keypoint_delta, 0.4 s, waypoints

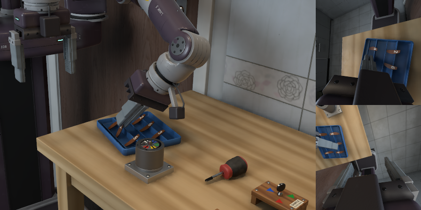R -214 270 816, 0 100 0, -81 0 -59, 94. L -61 391 860, -59 78 21, 77 46 45, 2. Camera 435, 1 38 92, 100 -4 0

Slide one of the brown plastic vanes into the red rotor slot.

R500500500 L501496500496498497503502501
